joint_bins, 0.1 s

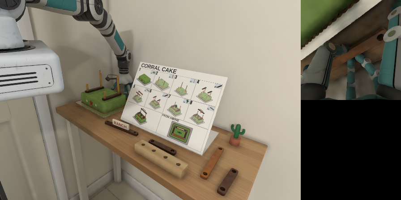R joints -43 83 46 0 51 25, 573 471 835, 0 0 -100, 95 30 0, 21, tips 0 -19 146, 104 -34 137, 10 15 146, -10 16 146, -104 -34 136. Torso joints 841. Base. Camera 118 -485 1257, 52 76 -39, 83 -55 3

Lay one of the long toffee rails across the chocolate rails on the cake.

128 121 136 128 127 128 11 128 128 128 128 128 128 128 128 128 128 128 128 129 128 129 128 128 128 128
